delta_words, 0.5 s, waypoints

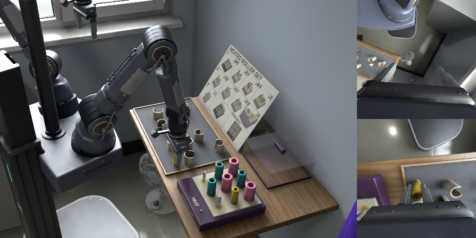R 16 1118 1224, 0 100 0, -35 0 94, 24. L -369 791 1654, 0 100 0, -62 0 78, 110. Base. Camera 1161, 1 60 80, 100 -2 0

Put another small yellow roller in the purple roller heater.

R right 2 up 75 near 3 close 10 L right 0 B500500500
